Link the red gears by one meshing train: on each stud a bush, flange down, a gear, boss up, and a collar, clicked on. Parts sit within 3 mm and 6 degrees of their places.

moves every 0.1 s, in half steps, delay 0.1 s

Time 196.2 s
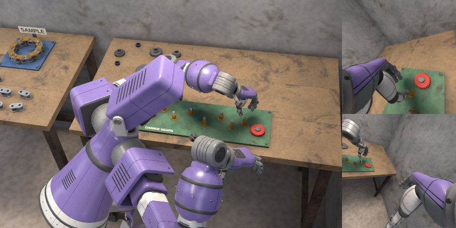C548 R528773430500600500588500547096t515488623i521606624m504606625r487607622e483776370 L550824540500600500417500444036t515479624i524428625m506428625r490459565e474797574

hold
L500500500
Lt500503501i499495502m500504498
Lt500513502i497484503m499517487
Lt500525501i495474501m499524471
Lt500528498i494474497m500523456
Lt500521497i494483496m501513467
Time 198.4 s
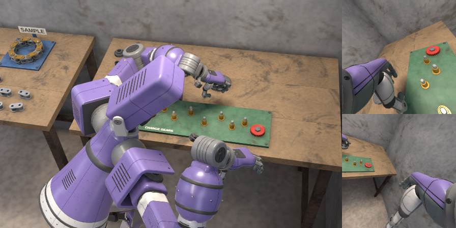C548 R528773430500600500588500547096t515488623i521606624m504606625r487607622e483776370 L520826565500600500405500467029t516483607i516422608m506456574r490460566e438801600

L411504576500522500500t500499500i500501500m500501500r500501500e366488522
L413504576498520502500m500500501r500500501e368482511
L413504578498520502500r500500501e370480501
L413506576500522502500e376478489
L411504578500522500500
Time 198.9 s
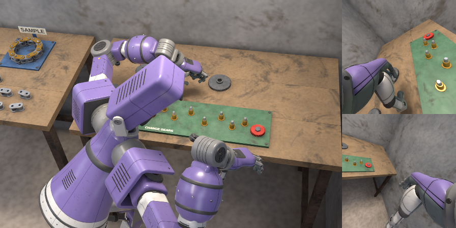C548 R528773430500600500588500547096t515488623i521606624m504606625r487607622e483776370 L498827584500600500401500486026t516481606i516425608m506456574r490460566e405799604

L413504576500522500500
L415504576500522500500
L415504576500522502500
L411504578500522502500
L413506576500522500500
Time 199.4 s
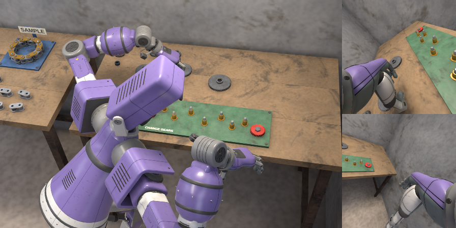C548 R528773430500600500588500547096t515488623i521606624m504606625r487607622e484776370 L473828605500600500400500507026t516481607i516425608m506456575r490460566e375790595

L413506576500522500500
L412508574500522502500e472496483
L416520573500522502500
L423534568500522500500
L442550550500516502500
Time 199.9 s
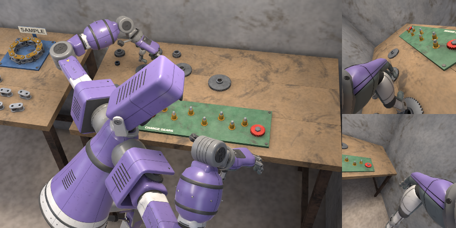C548 R528773430500600500588500547096t515488623i521606624m504606625r487607622e483776370 L452831622500600500403500524026t516481607i516425608m506456575r490460566e369788591

L465556531502510502500
L486542513
L496522503
hold
hold
